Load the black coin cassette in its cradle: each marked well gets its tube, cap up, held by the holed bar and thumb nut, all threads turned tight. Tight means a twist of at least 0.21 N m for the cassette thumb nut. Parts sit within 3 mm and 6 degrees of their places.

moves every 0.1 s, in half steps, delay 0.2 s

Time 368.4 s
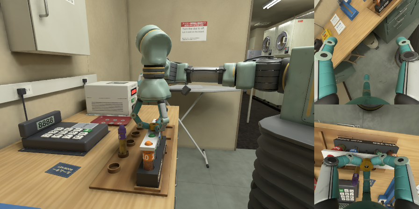C514 R498546366500600500441500419024t500480632i517509632m483510632e512509431 L565510268432568528542505591142t500582647i571459647m429459647e635515208

Rt500503498m506496496
R501498501500504500500
hold
hold
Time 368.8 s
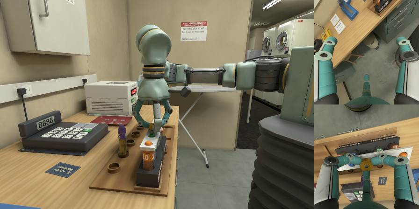C514 R498546366500600500424500435024t500479632i517510632m483510632e512511430 L566510268432568528542505591142t500582647i571459647m429459647e635515208

hold
Rt500502499i496500498m503498498
R501496501500494500500t500500501i499500500m501500500
R501496501500480500500t500498500i501501500m499501500
R501498501500458500500t500497500i502501500m498501500
R501498501500424500500t500496500i503502500m497502500
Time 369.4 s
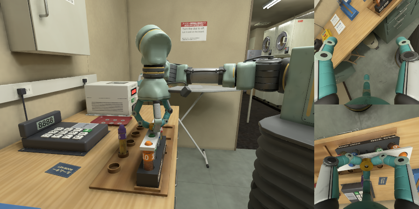C514 R498546366500600500424500435026t500479632i518510633m482510633e512511430 L566510268432568528542505591142t500582647i571459647m429459647e635515208

R501498501500392500500t500497500i503502500
R501496501499370501500i503502500m497501500
R503498500500360500500m498501500
R503498500500356500500
